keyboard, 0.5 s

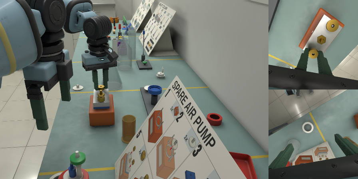R -171 287 469, 0 100 0, 15 0 99, 110. L -114 387 795, 0 100 0, -90 0 -43, 23. Base. Camera 494, 1 45 89, 100 -2 0

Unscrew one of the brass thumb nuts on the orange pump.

L> d1 f1 s1 z15
